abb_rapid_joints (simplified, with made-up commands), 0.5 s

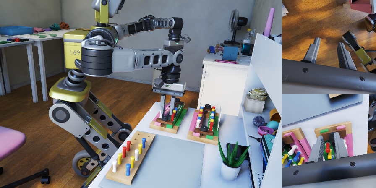R joints 112 83 -113 124 -89 87 -28, 337 -345 92, 1 1 -100, -92 38 0, 23. L joints 105 37 -92 104 104 -94 -168, 418 127 182, 0 0 -100, -83 -56 0, 39. Torso joints 228. Base. Camera 199 -1128 448, 4 94 -35, 100 -2 5
T_ROB_R: MoveAbsJ [111.8,83.4,-113.1,123.8,-88.7,86.8,-27.8], v10, fine, tool0;
T_ROB_R: g_MoveTo 23.3;
T_ROB_L: MoveAbsJ [105.1,36.9,-91.8,104.2,103.6,-94.2,-168.3], v10, fine, tool0;
T_ROB_L: g_MoveTo 39.1;
Set_torso [228.4];
Set_base [0.0,0.0,0.0];

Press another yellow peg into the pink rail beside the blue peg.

T_ROB_R: MoveAbsJ [115.5,106.3,-112.0,121.7,-94.4,95.7,-51.1], v300, fine, tool0;
T_ROB_L: MoveAbsJ [105.1,36.9,-91.8,104.3,103.6,-94.1,-168.3], v10, fine, tool0;
